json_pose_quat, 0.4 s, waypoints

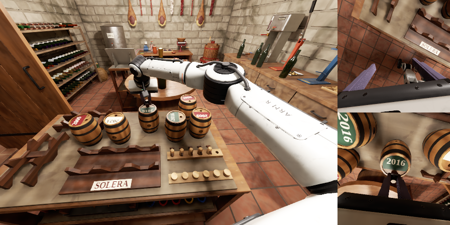R 707 -88 195, 41 -8 -91, 20 98 0, 19. L 318 390 271, 0 0 -100, 34 -94 0, 128. Base. Head -19 39. Camera 148 -28 560, 74 -26 -62, -33 -94 0
{"right": {"position": [0.707, -0.088, 0.195], "rotation": [0.213, 0.098, 0.972, -0.020], "gripper": 0.019}, "left": {"position": [0.318, 0.390, 0.271], "rotation": [0.000, -0.985, -0.175, -0.001], "gripper": 0.128}, "base": [0.000, 0.000, 0.000], "head": [-0.333, 0.678]}

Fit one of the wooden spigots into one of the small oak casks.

{"right": {"position": [0.706, -0.089, 0.198], "rotation": [0.208, 0.098, 0.973, -0.020], "gripper": 0.000}, "left": {"position": [0.320, 0.390, 0.270], "rotation": [0.001, -0.985, -0.175, 0.001]}}
